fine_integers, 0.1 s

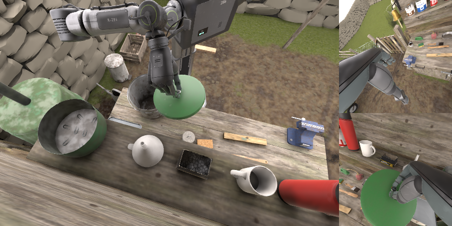R 493 -438 623, 30 27 -91, 76 -64 6, 7, tips 19 37 148, 19 71 149, 8 54 74, -12 52 66, -26 49 60. L 449 407 741, 0 0 -100, -100 0 0, 114, tips 18 13 147, 25 -124 148, 5 -124 149, -15 -125 145, -33 -123 122. Camera 738 -604 1109, -35 19 -92, 48 87 -1
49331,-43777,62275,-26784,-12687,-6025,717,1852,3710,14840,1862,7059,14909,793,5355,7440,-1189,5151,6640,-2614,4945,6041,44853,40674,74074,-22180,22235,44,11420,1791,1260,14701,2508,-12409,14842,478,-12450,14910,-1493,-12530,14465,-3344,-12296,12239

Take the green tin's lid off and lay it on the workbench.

51007,-40365,59832,-25346,-14419,-6424,0,2007,5195,14435,2070,5704,14437,788,5355,7427,-1240,5107,6679,-2546,4894,6085,44832,40696,74088,-22174,22239,18,11420,1791,1260,14701,2508,-12409,14842,478,-12450,14910,-1493,-12531,14465,-3344,-12296,12239
